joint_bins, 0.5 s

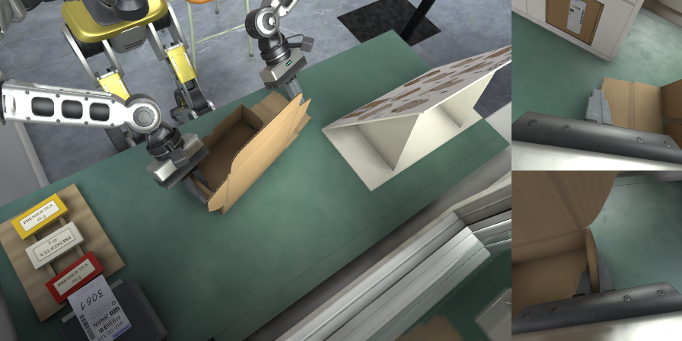R joints 104 37 -114 104 -126 50 -108, 572 -112 24, 68 17 -72, 24 -97 0, 9. L joints 107 50 -119 126 43 -75 103, 488 221 16, 69 18 -70, 25 -97 1, 0. Torso joints 219. Base. Camera 788 -218 663, -29 32 -90, 58 81 11

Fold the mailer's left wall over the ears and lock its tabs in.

128 128 128 129 128 128 129 0 130 135 134 131 130 135 130 0 128 128 128 128
